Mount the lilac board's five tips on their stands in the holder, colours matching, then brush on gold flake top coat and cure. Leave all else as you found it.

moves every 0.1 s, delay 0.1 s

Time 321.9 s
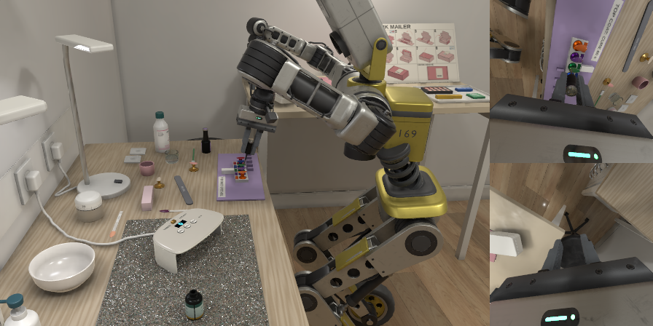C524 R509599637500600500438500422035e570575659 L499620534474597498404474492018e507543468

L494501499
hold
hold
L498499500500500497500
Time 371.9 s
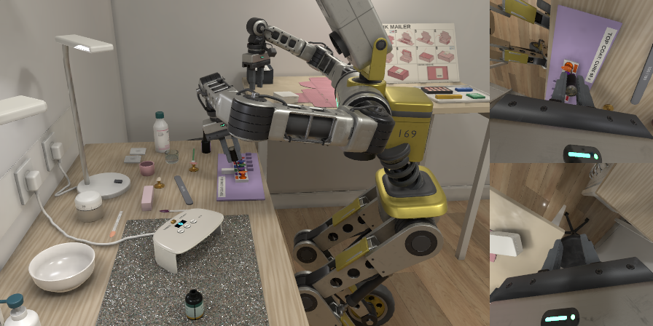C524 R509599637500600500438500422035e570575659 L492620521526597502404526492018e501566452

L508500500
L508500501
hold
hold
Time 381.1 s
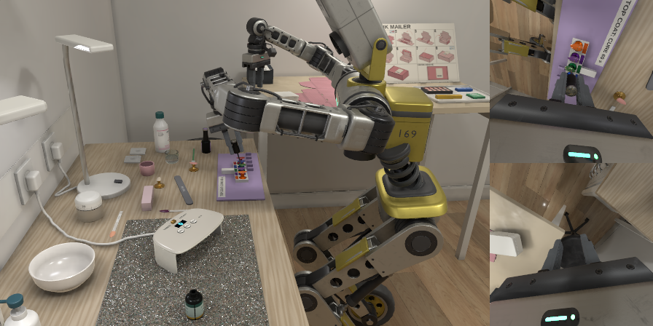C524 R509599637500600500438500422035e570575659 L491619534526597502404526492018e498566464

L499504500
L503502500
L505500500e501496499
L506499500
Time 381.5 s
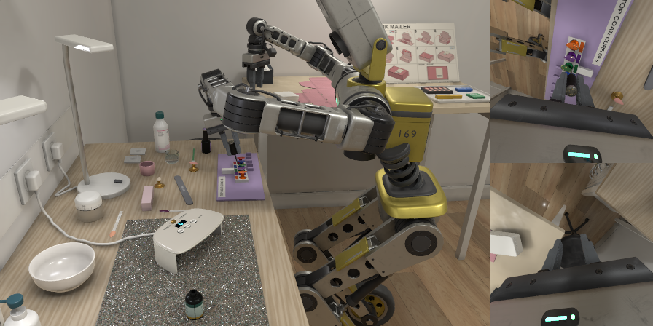C524 R509599637500600500438500422035e570575659 L491620534525597502404525492018e498565464

L506500501
L504500500
hold
L501501500
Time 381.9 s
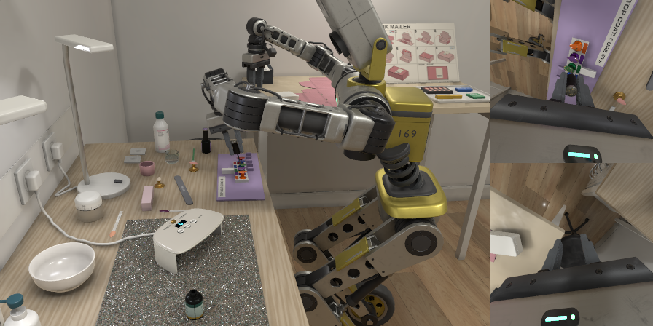C524 R509599637500600500438500422035e570575659 L493620534525597502404525492018e498565463

hold
hold
L499498502
L498497504
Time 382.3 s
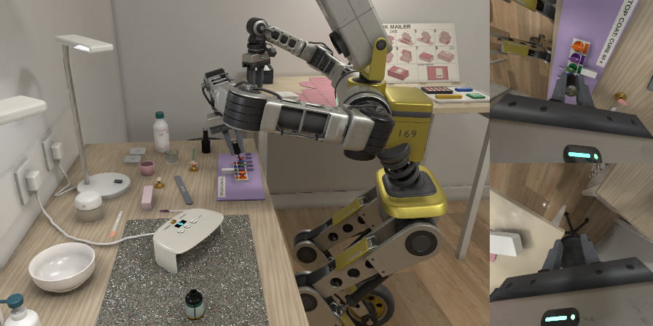C524 R509599637500600500438500422035e570575659 L493620534525597502404525492018e498565464

L494497509
L492499513
L493501513
L495501509
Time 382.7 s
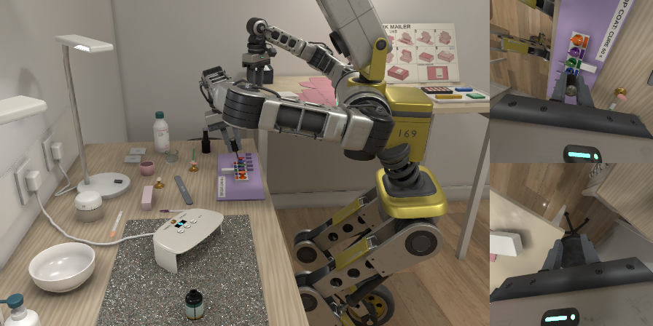C524 R509599637500600500438500422035e570575659 L490619539526597501404526492018e497565469

L497503504
L500504501
L503503500
L505500500
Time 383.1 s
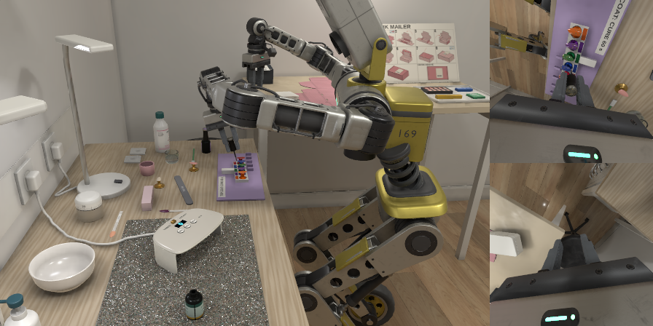C524 R509599637500600500438500422035e570575659 L490620540525597502404525492018e497566470

L506499501
L506499501
L504498500
L500497500
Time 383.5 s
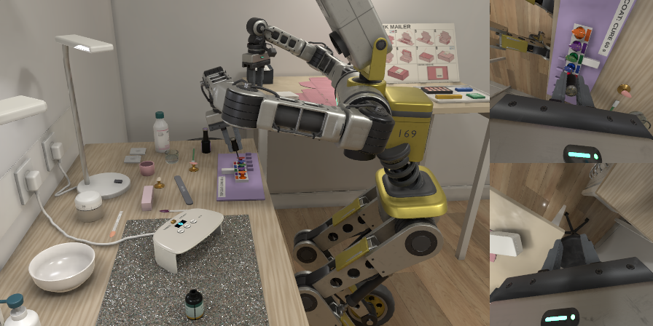C524 R509599637500600500438500422035e570575659 L492620540525597502404525492018e497565470

L494499500
L491501499
L494503499
L499504500
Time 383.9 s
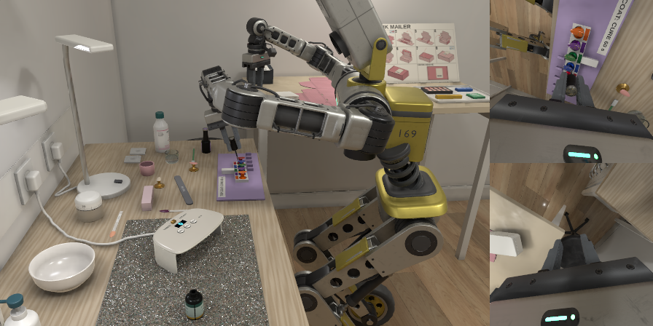C524 R509599637500600500438500422035e570575659 L490620540526597502404526492018e497566470

L503502500
L505500500
L507499501e501496499
L506500501e501496499
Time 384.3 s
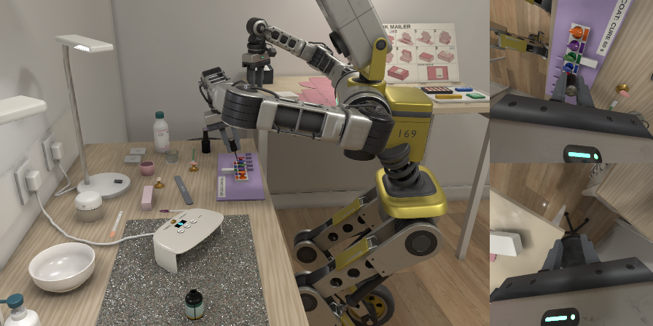C524 R509599637500600500438500422035e570575659 L491620540525597502404525492018e497565470

L504500500
L502501500500500499500
L501501500
hold
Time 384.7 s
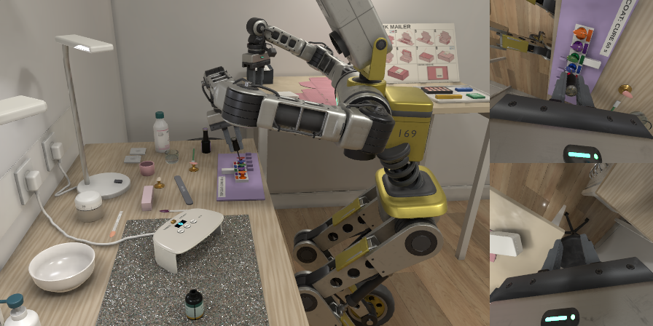C524 R509599637500600500438500422035e570575659 L492620540526597502404526492018e497565470

hold
L499498501
L498497504
L495497509
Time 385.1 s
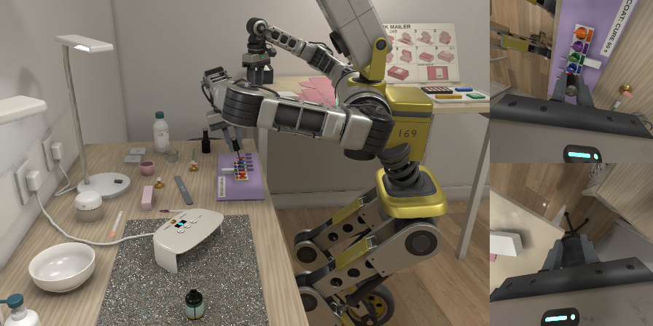C524 R509599637500600500438500422035e570575659 L492620541526597502404526492018e497565470

L492499514
L493501513
L496501509
L498503504
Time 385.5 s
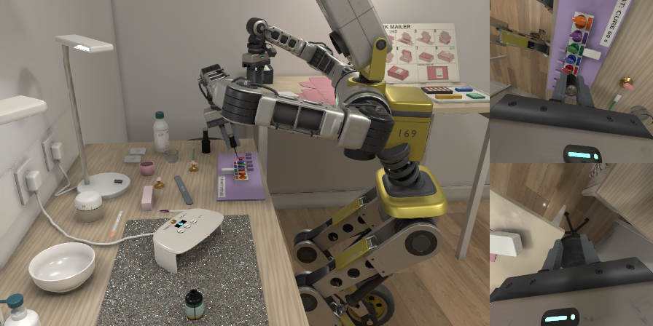C524 R509599637500600500438500422035e570575659 L489619546526597502404526492018e497565476

L500504501
L503503500
L505500500
L507499501
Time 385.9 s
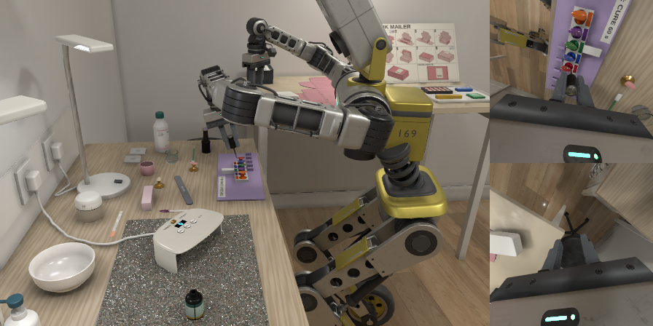C524 R509599637500600500438500422035e570575659 L490620546525597502404525492018e497566476

L506499501
L504498500
L500497500
L494499499
